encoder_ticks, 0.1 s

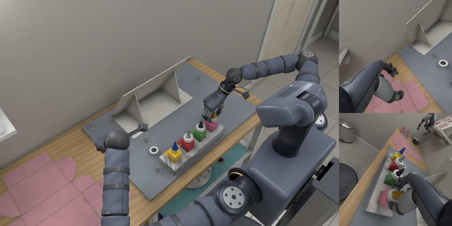R joints 104 60 -109 119 111 -47 -32, 431 -148 985, 0 -1 -100, 15 99 0, 33, tips 15 22 124, 24 69 125, 6 71 125, -10 40 61, -21 39 56. L joints 103 79 -83 117 81 -75 33, 492 348 1113, 1 0 -100, -100 10 -1, 48, tips 15 -15 125, 24 -78 126, 6 -78 125, -10 -41 66, -21 -39 59. Torso joints 695. Base. Camera -85 600 1985, 50 -45 -74, -67 -74 1
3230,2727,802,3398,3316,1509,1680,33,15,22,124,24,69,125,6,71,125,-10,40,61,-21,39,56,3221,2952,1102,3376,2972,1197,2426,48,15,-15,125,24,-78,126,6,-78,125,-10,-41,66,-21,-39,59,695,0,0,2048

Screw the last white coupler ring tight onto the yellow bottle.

3287,2745,731,3476,3112,1584,2020,18,18,49,116,22,54,121,5,56,120,-10,40,58,-21,39,54,3218,2953,1100,3379,2968,1202,2428,47,15,-15,125,24,-78,126,6,-79,126,-10,-41,66,-21,-39,59,699,0,0,2048
